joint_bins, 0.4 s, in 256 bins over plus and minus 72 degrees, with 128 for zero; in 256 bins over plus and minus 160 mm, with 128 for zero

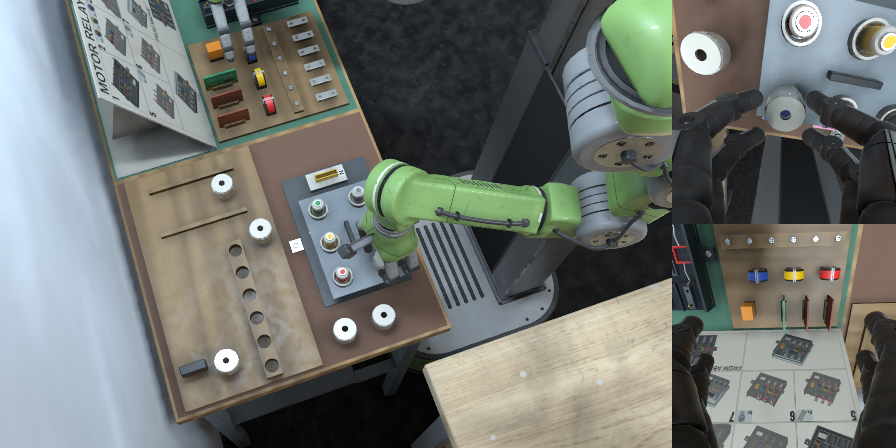R joints 22 -33 88 61 113 156 2, 415 -330 208, 0 0 -100, 0 100 0, 126, tips 18 -74 147, 18 74 147, -18 74 147, -18 -74 147. L joints -20 -47 48 105 130 135 -111, 289 123 84, 0 0 -100, 16 -99 0, 33, tips 19 24 146, 18 -25 147, -18 -25 147, -18 25 147. Torso joints 780. Base. Camera 513 488 1261, -13 -35 -93, -94 33 1

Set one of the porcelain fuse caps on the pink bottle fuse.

128 128 128 128 128 128 128 255 128 128 128 128 128 128 128 128 128 128 128 128 143 139 128 126 116 144 174 67 128 128 128 128 128 128 128 128 128 128 128 128 128 128 128 128
